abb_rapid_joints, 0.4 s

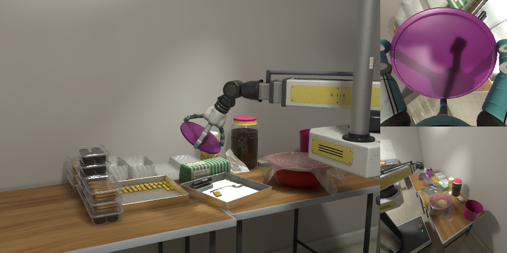R joints -39 27 25 0 -55 -166, 540 401 258, 45 37 -82, -76 -32 -56, 142, tips 0 -102 133, 88 51 134, -87 50 135. Torso joints 699. Camera -907 1098 614, 90 -40 -19, -41 -91 -1
MoveAbsJ [-39.3,26.5,24.7,0.2,-54.7,-166.3], vmax, fine, tool0;
g_MoveTo 142.1;
Set_thumb [0.0,-101.7,133.4];
Set_index [88.1,50.9,134.2];
Set_middle [-86.9,49.8,134.9];
Set_torso [698.8];

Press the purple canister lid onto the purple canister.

MoveAbsJ [-30.4,10.7,8.9,-0.9,-48.4,-165.4], vmax, fine, tool0;
Set_thumb [0.0,-98.2,135.5];
Set_index [84.3,48.6,137.0];
Set_middle [-81.9,47.8,137.9];
